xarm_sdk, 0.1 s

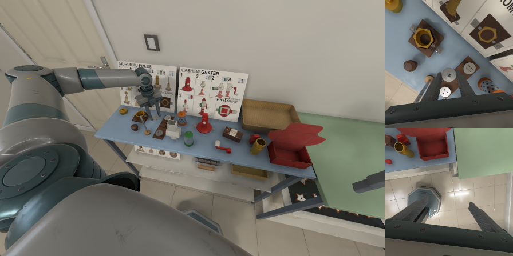R 416 -370 282, 0 0 -100, 0 -100 0, 128. L 510 513 72, 0 0 -100, 90 -43 0, 43. Base. Head 29 50. Camera 122 37 638, 56 31 -77, 48 -88 0
right.set_servo_cartesian([415.9, -369.9, 281.6, 180.0, 0.1, 0.0])
right.set_gripper_position(850)
left.set_servo_cartesian([510.1, 513.1, 72.2, -179.9, 0.0, 64.5])
left.set_gripper_position(286)
base.move(0.0, 0.0, 0.0)
head.move(28.6, 49.9)

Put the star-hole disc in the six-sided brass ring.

right.set_servo_cartesian([416.1, -369.3, 281.7, 179.9, 0.1, 0.0])
left.set_servo_cartesian([507.6, 586.7, 76.8, -179.9, 0.1, 87.6])
left.set_gripper_position(220)
